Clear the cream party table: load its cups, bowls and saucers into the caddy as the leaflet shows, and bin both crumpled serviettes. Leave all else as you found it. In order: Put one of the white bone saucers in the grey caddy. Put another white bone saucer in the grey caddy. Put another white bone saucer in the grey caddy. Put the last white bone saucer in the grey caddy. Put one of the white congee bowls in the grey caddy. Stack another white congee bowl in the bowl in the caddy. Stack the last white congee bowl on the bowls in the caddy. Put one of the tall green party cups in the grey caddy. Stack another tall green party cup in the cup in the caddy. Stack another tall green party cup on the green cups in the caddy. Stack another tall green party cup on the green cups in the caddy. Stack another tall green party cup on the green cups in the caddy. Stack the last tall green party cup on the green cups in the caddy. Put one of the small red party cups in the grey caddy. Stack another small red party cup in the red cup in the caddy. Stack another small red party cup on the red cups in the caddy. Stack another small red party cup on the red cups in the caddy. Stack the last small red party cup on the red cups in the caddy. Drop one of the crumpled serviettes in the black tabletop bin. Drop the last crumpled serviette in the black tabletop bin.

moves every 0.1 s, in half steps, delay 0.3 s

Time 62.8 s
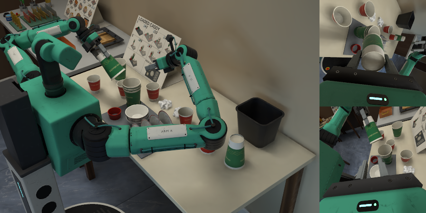C536 R480717624426550545561521576029e538722512 L426727663560572465552432449062e305716688

R555458459504502530500 L600462447458492451500
R532470473503502520500 L606462446453494446500
R504484493 L602462449455494448500
R492492500 L601468453462494456500
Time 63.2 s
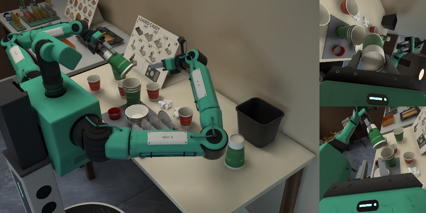C536 R489710617418531549557532575029e538729504 L442720655577545455533411469062e309716691

R496496499 L592476457471496468500e602540544
L571482463484498479500e589538533
L543488474e558516518
L517490485499500496500
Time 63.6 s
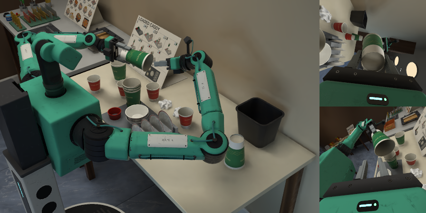C536 R490708617418528549557534575029e538730503 L463713645586505450505400497062e327719699

hold
L499498498
hold
hold
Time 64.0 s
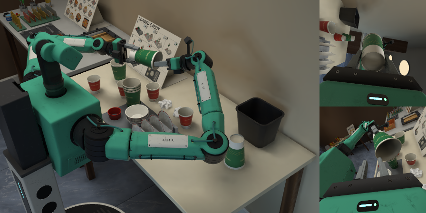C536 R490708616418528549556534575029e538730503 L469712641587500450500400500062e334721701

hold
R498498499
hold
R498500499
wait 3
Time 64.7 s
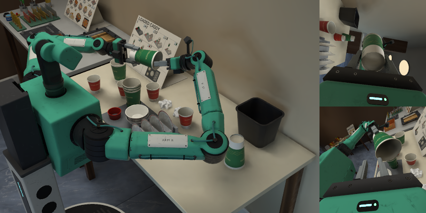C536 R490708616418528549556534575029e538730503 L469712642587500450500400500062e334721701

R491500513501498502500
R484504525501498504500
R477504529
R472502526502500501500
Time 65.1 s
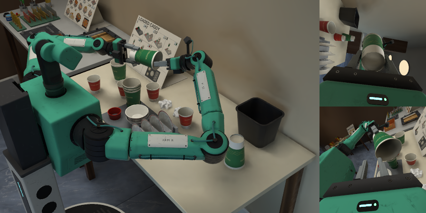C536 R489708618417527549556534576029e538730505 L469712641587500450500400500062e334721701

R474500519
R482500511500500500470
R491498504
hold
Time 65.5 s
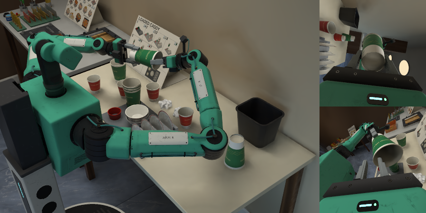C536 R484709624416526549555534576029e538731511 L469712642587500450500400500062e334721701

hold
hold
hold
hold
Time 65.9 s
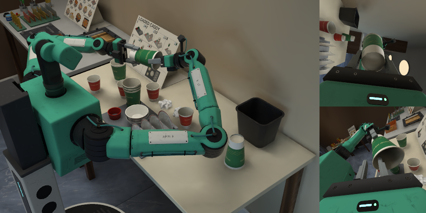C536 R483709625417526549555534576019e538731512 L469712642587500450500400500062e334721701

hold
hold
hold
L499498496500500500535
hold
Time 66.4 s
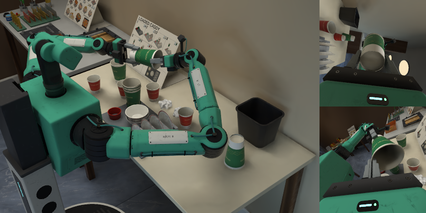C536 R483709625417526549555533576002e538731511 L469712642587500450500400500065e334721701

hold
L499498498
R501498496 L498498499
R512498489 L486496504
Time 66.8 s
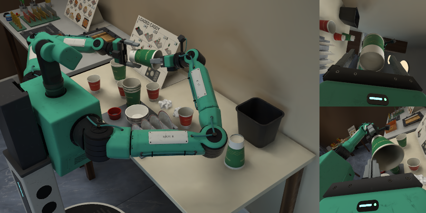C536 R483709625416526548555534576002e538731512 L469712641587500450501400500100e334721701

R521500484 L472496513
R507500494501500496500e501492496 L451498527e448544483
R482502511499500488500 L437506543503500503490e429546475
R459506525495498466500 L446524564512500515500
R448512530494498446500 L466540575522500527484
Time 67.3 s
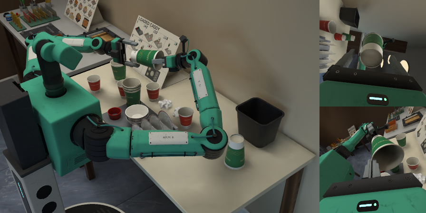C536 R486709623417526549555534576002e538730510 L465712644587500450501400500100e327726699

R448516532493496432500 L479552580532502543500
R454516529489494424500 L483556579539502554484
R456512528484490422500 L481554579542502559500
R454508529482488422500 L479554580543502561484
